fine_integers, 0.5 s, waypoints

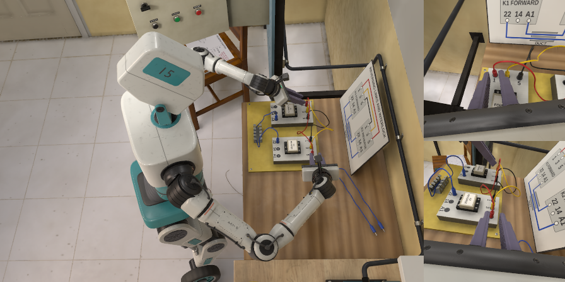R 575 -134 110, 28 76 -58, 94 -33 2, 21. L 641 154 95, 70 -5 -71, -7 -100 0, 21. Base. Camera 68 -915 1708, 8 53 -84, 95 -31 -11
57524,-13425,11036,-19594,-14141,-10250,2139,64077,15403,9490,28774,-990,11779,2067,0,0,0

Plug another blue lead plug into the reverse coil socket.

59926,-21286,13365,-22556,-20607,-6065,2139,61608,15506,16110,28790,-983,11737,2067,-6,2,0
